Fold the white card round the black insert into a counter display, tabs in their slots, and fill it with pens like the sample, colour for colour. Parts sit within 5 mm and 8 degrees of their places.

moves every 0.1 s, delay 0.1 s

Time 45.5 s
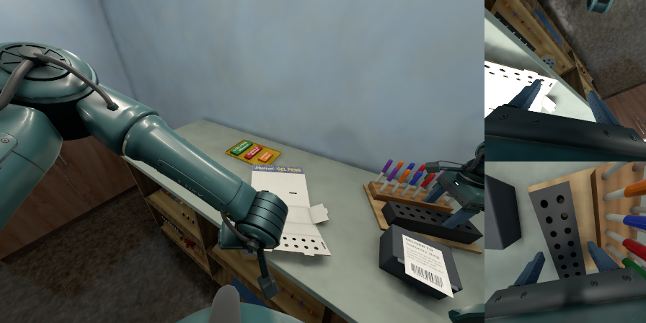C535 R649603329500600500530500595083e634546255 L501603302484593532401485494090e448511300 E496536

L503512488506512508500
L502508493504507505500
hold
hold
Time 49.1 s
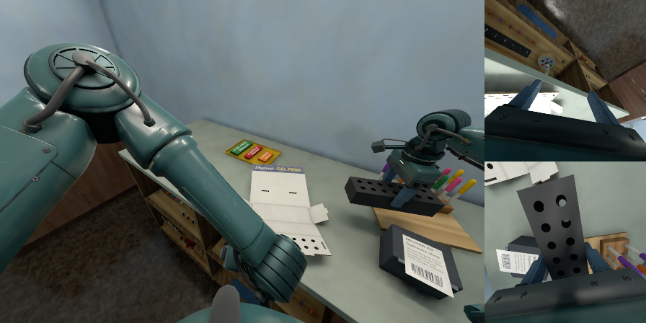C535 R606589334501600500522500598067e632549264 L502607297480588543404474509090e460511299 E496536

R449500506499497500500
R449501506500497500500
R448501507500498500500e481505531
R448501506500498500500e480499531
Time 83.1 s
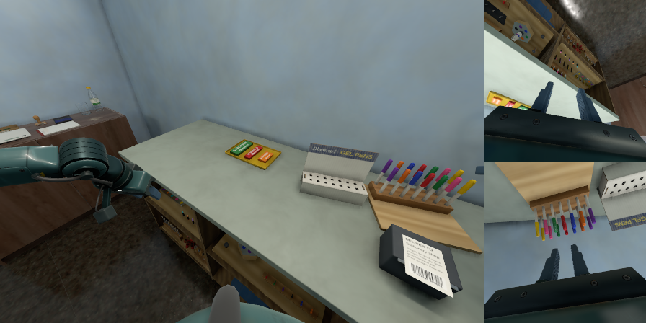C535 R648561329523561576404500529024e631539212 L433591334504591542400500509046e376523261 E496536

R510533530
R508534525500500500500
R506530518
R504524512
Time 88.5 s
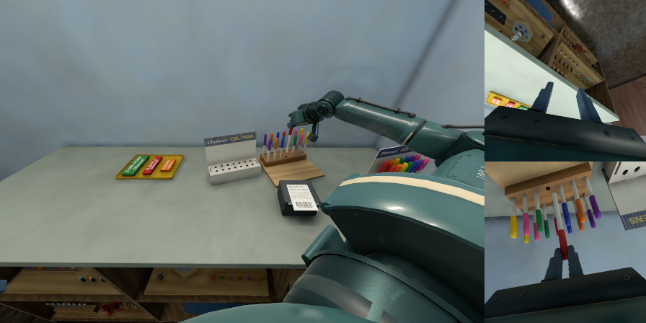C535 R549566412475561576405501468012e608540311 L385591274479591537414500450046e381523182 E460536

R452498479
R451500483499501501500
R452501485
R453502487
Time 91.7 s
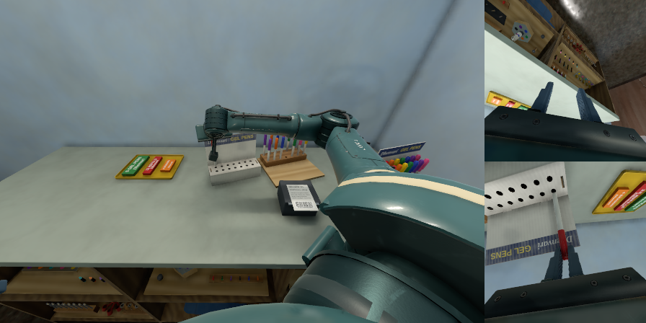C535 R470572392474560575405499468012e560543345 L385591274479591537414500449046e381523182 E460536

hold
R500501500
R500503501
R500504502
R500505501
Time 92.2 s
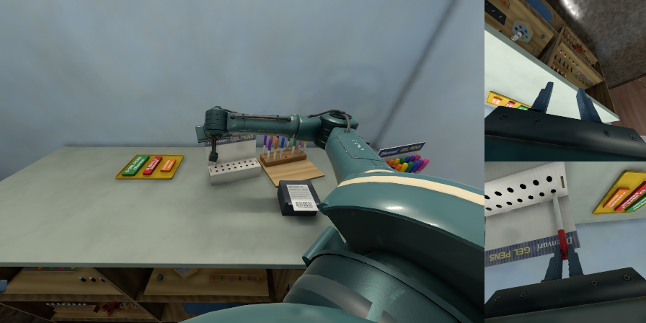C535 R470573392474560575405499468012e560544345 L385591274479591537414500450046e381523182 E460536

R500505501
R500505500
R500504500
R500504500
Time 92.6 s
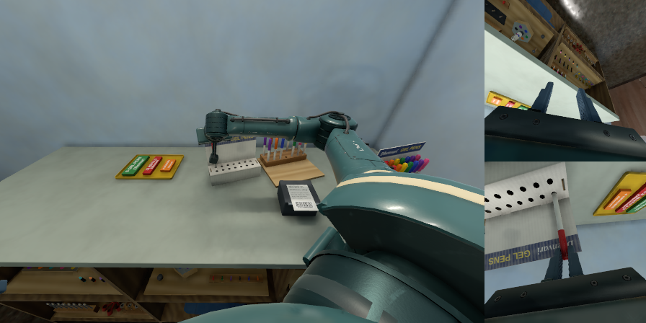C535 R470575392474560575405499468012e560544345 L385591274479591537414500450046e381523182 E460536

R500503500
R500502500
hold
hold
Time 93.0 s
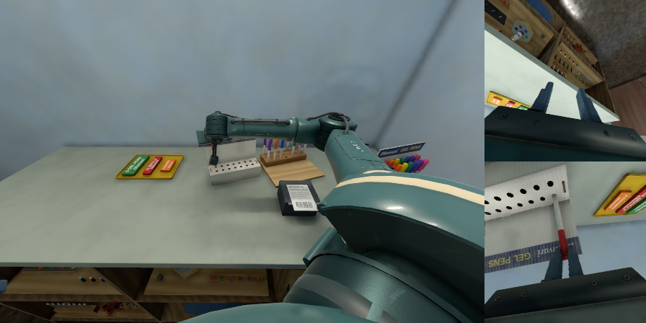C535 R470577392474560575405499468012e560545345 L385591274479591537414500450046e381523182 E460536

hold
R500507501
R500514501
R500520501
R500521501499500500500
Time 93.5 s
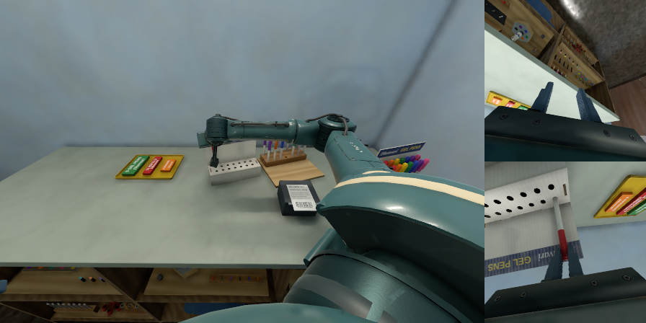C535 R470580393474560575405499468012e560546345 L385591274479591537414500450046e381523182 E460536

R500520501
R499517501499500500505
R500510501
R500503500
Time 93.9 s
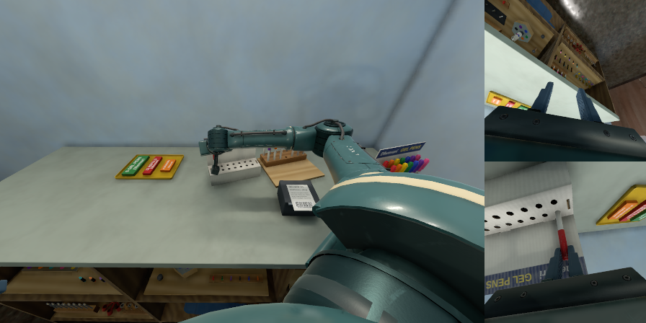C535 R469588393474561575405499468015e559549345 L385591274479591537414500450046e381523182 E460536

hold
hold
hold
hold
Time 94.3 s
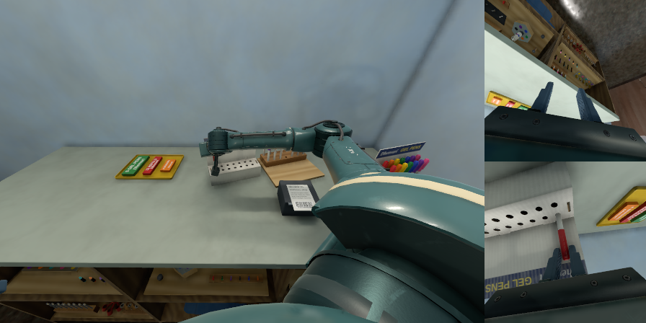C535 R469589393474561574405498468017e559550345 L385591274479591537414500449046e381523182 E460536

R503493492
R508486484e508490499
R519483483
R531483487
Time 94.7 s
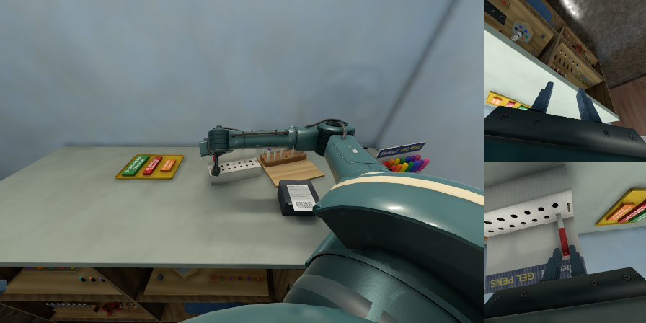C535 R471586390474561574405498468017e561547345 L385591274479591537414500450046e381523182 E460536

R543488497
R550493506
R552496510
R552496510
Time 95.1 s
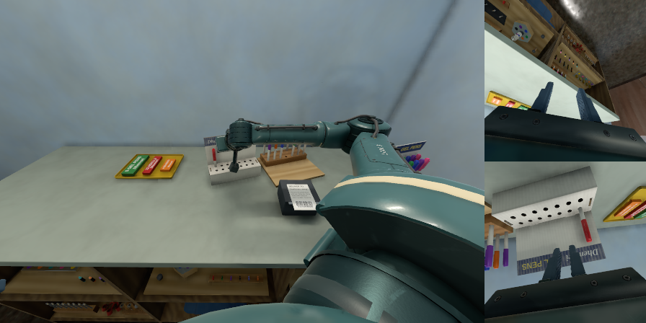C535 R488580388474561575405499468017e578544339 L385590274479590537414500450046e381523182 E460536

R552496510
R552496510499500500503
R552495510
R552494511
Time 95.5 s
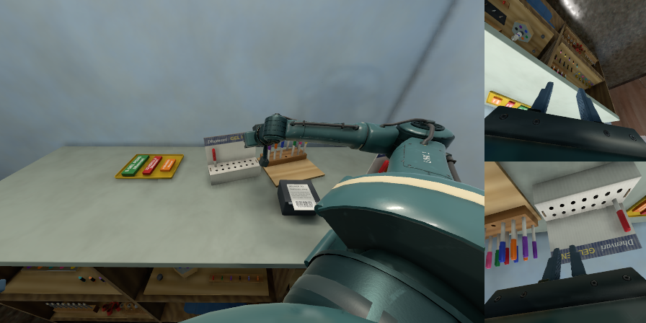C535 R511578393474562574405499468020e597542325 L385590274479591537414500450046e381523182 E460536

R550494511501500500500
R546494510501500500503
R538497512501500499500
R528502516
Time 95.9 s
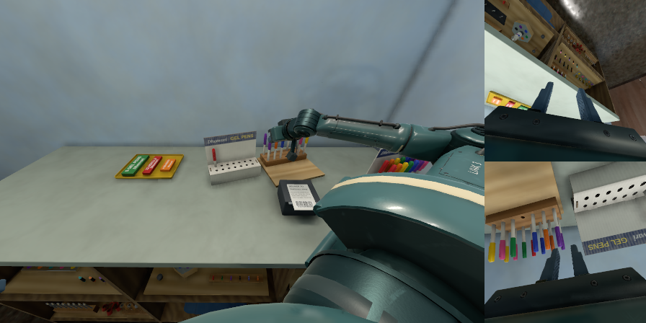C535 R533575398474561575405499467023e608539311 L385590274479591537414500450046e381523182 E460536

R515508519
R504512519
R499509512
hold
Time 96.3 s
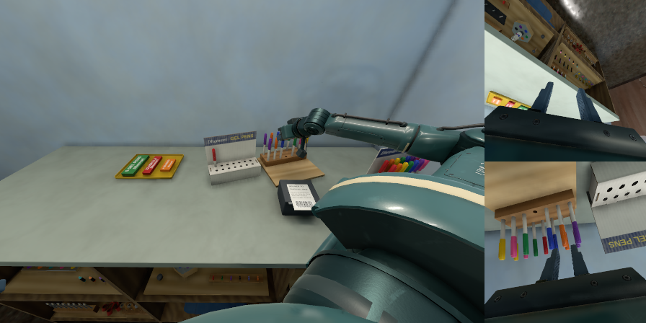C535 R541578405474561575405500467023e608539311 L385590274479591537414500449046e381523182 E460536

hold
hold
R498504505
R497508511
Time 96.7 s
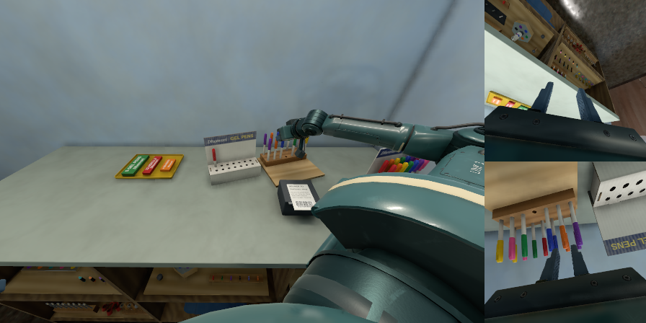C535 R540579406474561575405500467023e608539312 L385590274479591537414500450046e381523182 E460536

R495511514
R495511514
R495511513
R497510511
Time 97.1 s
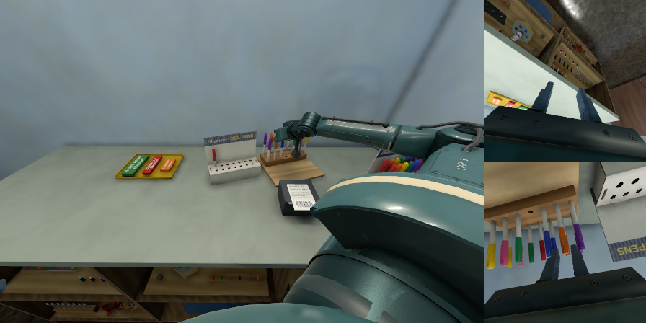C535 R538583412474561575405500467023e605540316 L385590274479591537414500450046e381523182 E460536

R498506507
hold
hold
R500499500500500500487
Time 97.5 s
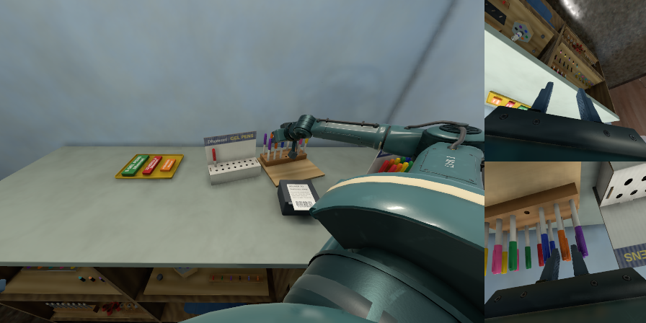C535 R537586415474561575405500467023e602541319 L385590274479591537414500450046e381523182 E460536

hold
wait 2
R500500500500500500497
hold
hold
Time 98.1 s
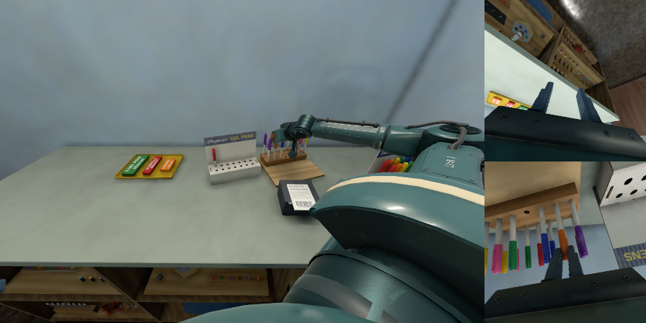C535 R537586415474561575405500467012e602541319 L385590274479591537414500450046e381523182 E460536

R500489499
R500478499
R500470498
R499468497
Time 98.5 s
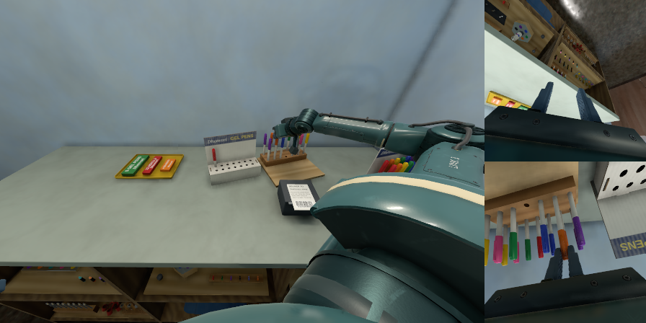C535 R537579415474561575405500468012e603540318 L385590274479591537414500449046e381523182 E460536

R497470491
R496475484
R490480480
R482485479500500501500
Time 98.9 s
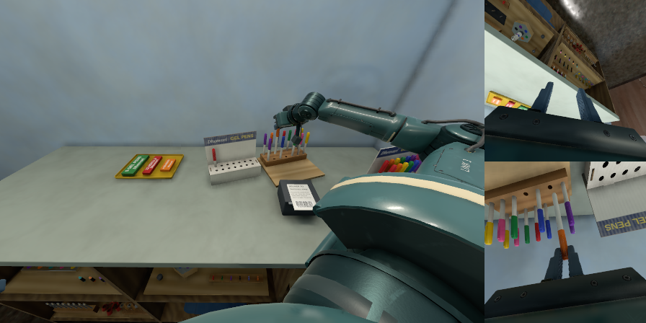C535 R536567410475561575405500468012e604540316 L385590274479591537414500449046e381523182 E460536

R472491484499500501500
R463496489
R457499492
R455501492e476502526
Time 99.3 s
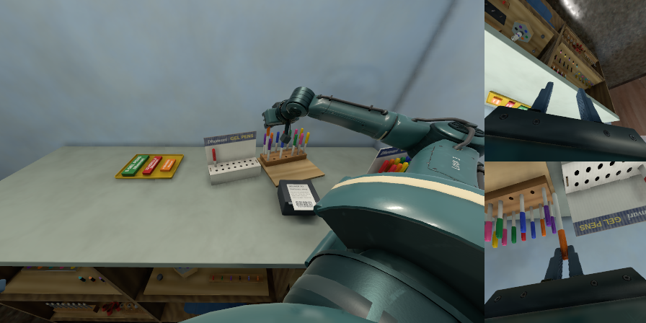C535 R523564403474561575405499468012e602540320 L385590274479591537414500449046e381523182 E460536

R456502492e474500526
R457504492e472499524 Le500499501
R457504492
R458502493
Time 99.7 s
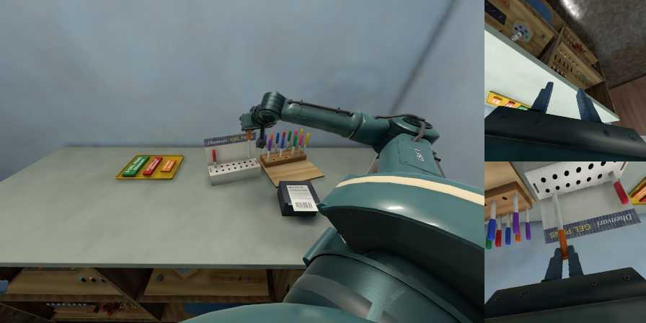C535 R504566399474561575405499468012e590541331 L385591274479591537414500449046e381523182 E460536

R458503492
R458503492
R460506493
R465509495
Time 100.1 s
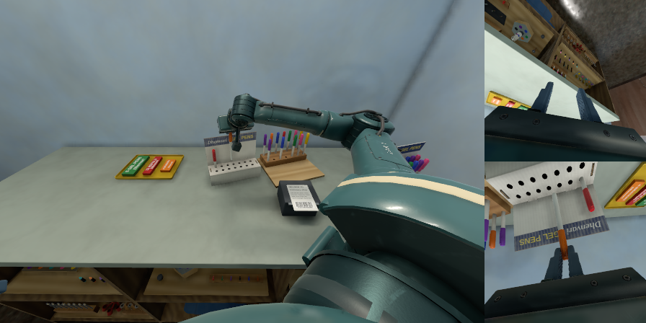C535 R485567395473561574405498468012e576542340 L385591274479591537414500449046e381523182 E460536

R477513497
R488515499
R495510500
hold
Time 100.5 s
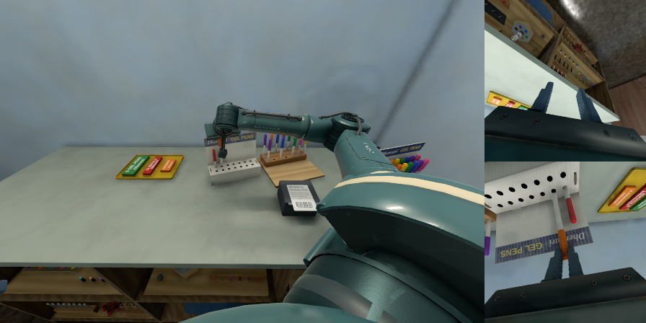C535 R476573394474562574405498468012e566545344 L385591274479591537414500450046e381523182 E460536

hold
hold
R500502501
R500505503
R500508503e500500500
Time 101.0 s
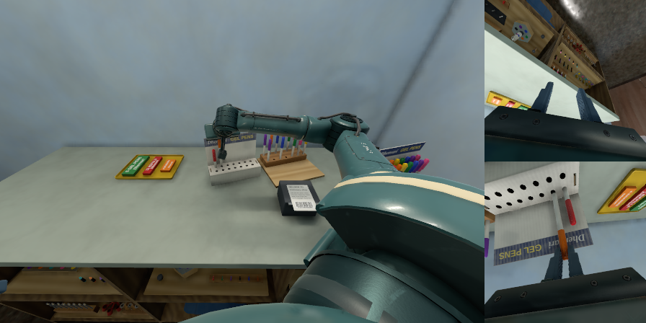C535 R476573395473561574405498467012e566545344 L385591274479591537414500450046e381523182 E460536

R500511501e500500500
R500513500e499502500
R500516500500501500500
R500519500
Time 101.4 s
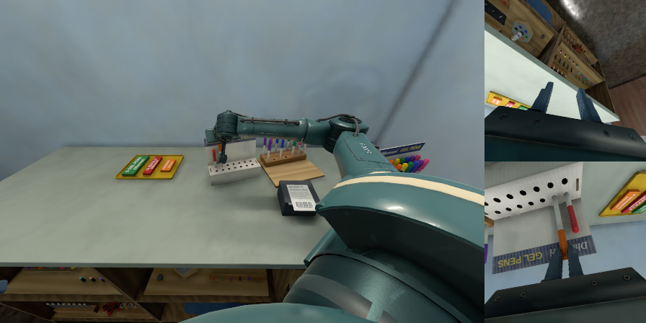C535 R476578395474561574405498468012e566546344 L385591274479591537414500449046e381523182 E460536

R500522500
R500520501
R500517501500500500505
R500510500
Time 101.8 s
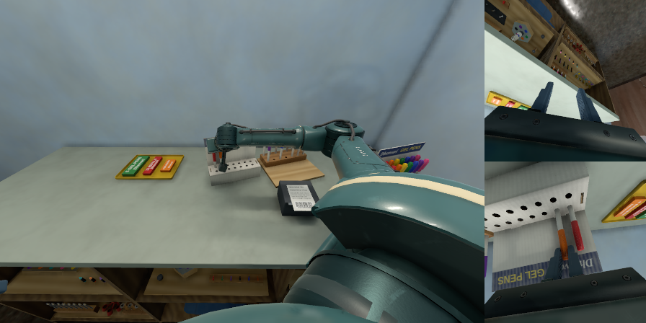C535 R476587395474562574405498468012e565549344 L385591274479591537414500449046e381523182 E460536

hold
hold
hold
hold
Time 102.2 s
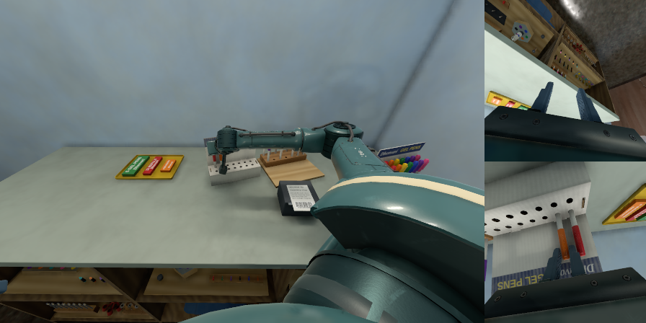C535 R476589395474562574405498468017e565550343 L385591274479591537414500449046e381523182 E460536

hold
R503494493
R507487485
R517482482
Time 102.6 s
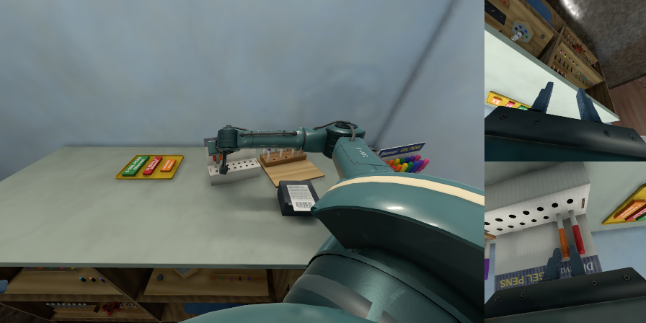C535 R477587393474562574405498468017e566550343 L385591274479591537414500450046e381523182 E460536

R529482485
R540488495
R547493504
R550496508499500500500
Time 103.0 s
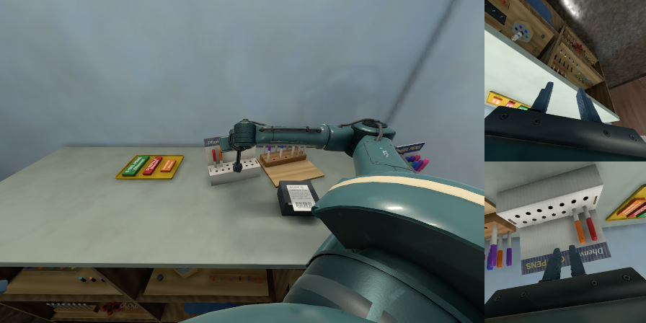C535 R491581389474561575405498468017e578546339 L385591274479591537414500450046e381523182 E460536

R550496509
R550496509
R550496510
R550496511
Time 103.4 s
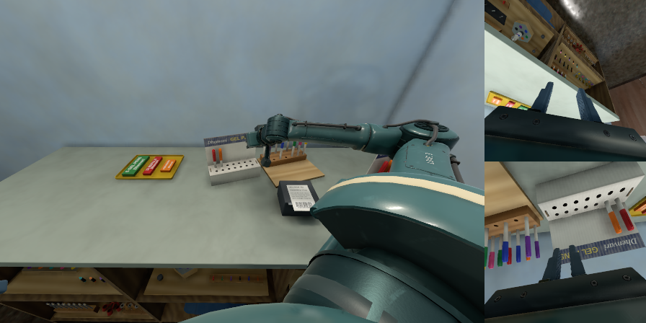C535 R513579393474562574405498468017e596542326 L385591274479591537414500450046e381523182 E460536

R550496512500500500503e526495470
R549497512
R549497512
R549497513
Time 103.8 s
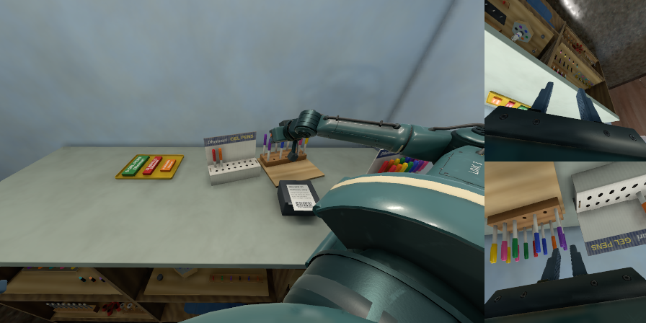C535 R535577399474562574405499468020e607539312 L385591274479591537414500450046e381523182 E460536

R549497514
R549497515501500500500
R549496515e508498483
R549496514501499499503e505499488
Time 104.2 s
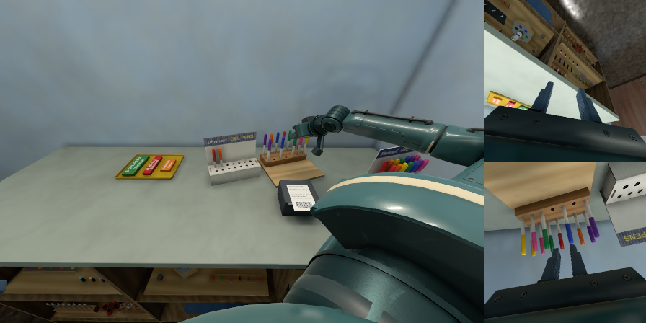C535 R556576405474561575405499468020e613536303 L385591274479591537414500450046e381523182 E460536

R547498515e503501493
R543502518
R536506522
R520510522
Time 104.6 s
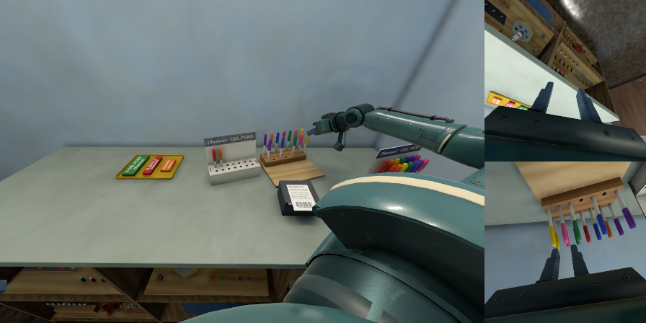C535 R576576413474561575405500468023e614537300 L385591274479590537414500450046e381523182 E460536

R506512519
R500508511
hold
R500500500
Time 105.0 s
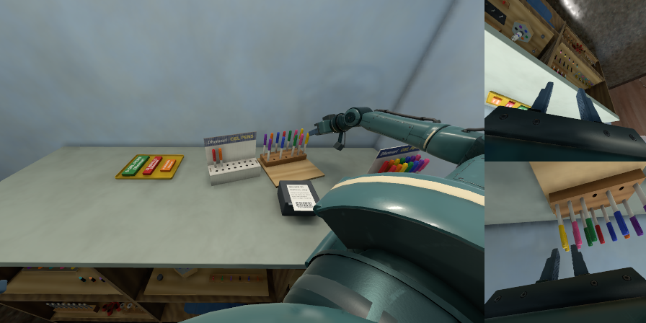C535 R579579420474561575405500467023e611538305 L385591274479591537414500449046e381523182 E460536

hold
R499501501
R499505505
R498509509
R496511513
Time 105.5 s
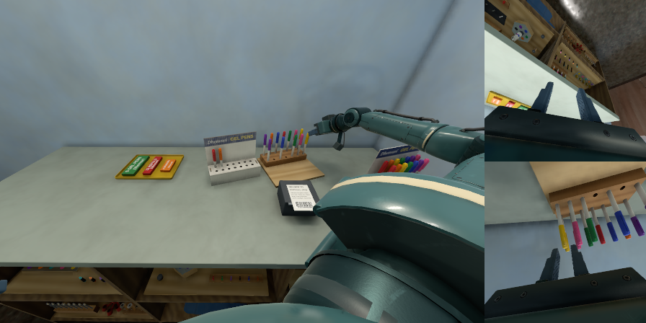C535 R579580421474561575405500468023e611539306 L385591274479591537414500450046e381523182 E460536

R496512514501501499500
R496511513
R497509512500500500500
R498505507
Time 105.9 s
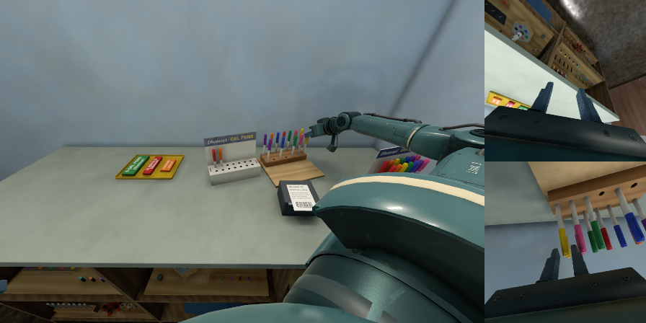C535 R577585426475561576405501468023e608540312 L385591274479591537414500450046e381523182 E460536

hold
R500500500
R500500500500500500487
hold
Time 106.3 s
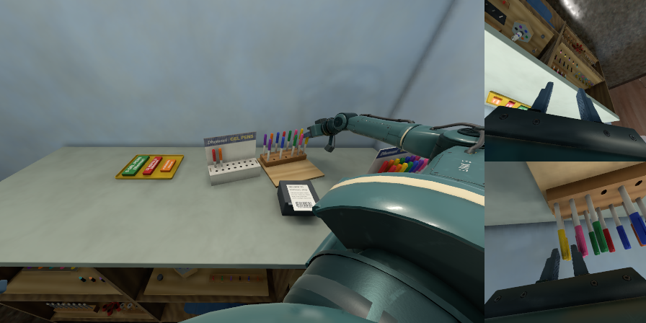C535 R577587428475561575405501468023e606540314 L385591274479591537414500450046e381523182 E460536

hold
hold
R500500500500500500497
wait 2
R500489500
R499477499
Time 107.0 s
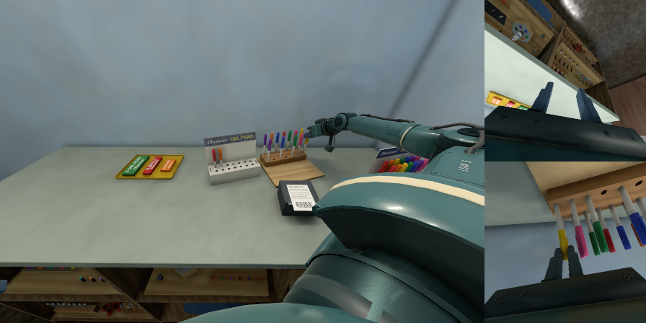C535 R577587428475561575405501468012e606540314 L385591274479591537414500450046e381523182 E460536

R499468498
R499466496
R497470489
R493476482
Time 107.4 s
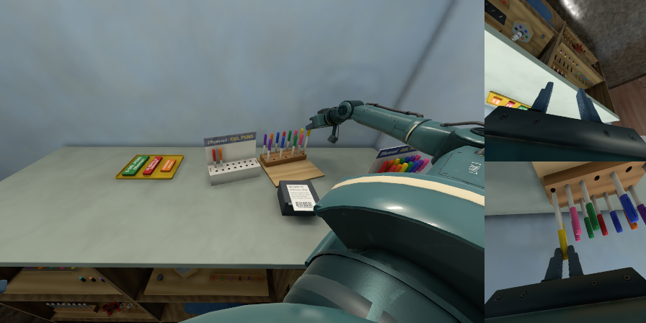C535 R577574427475561575405501468012e607539312 L385591274479591537414500449046e381523182 E460536

R481482477
R467487476e506500490
R456493479499500501500e501501498
R450496483e497501506
